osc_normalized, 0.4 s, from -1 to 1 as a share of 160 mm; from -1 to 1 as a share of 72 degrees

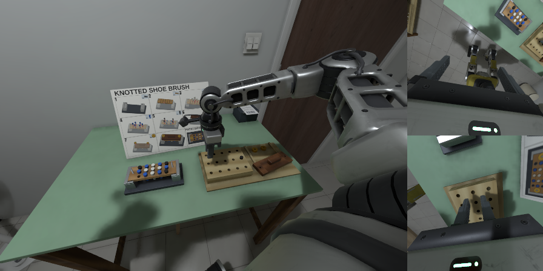R 409 -246 102, 0 0 -100, 94 -35 0, 25. L 304 156 407, 0 0 -100, 0 -100 0, 110. Base. Head -31 39. Camera 113 -44 471, 67 -40 -63, -52 -86 0

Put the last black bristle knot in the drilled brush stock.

[-0.236, -0.584, -0.025, 0.000, 0.000, 0.000, 0.54, 0.000, 0.000, 0.000, 0.000, 0.000, 0.000, -1.00, 0.000, 0.000, 0.000, 0.000, 0.000]
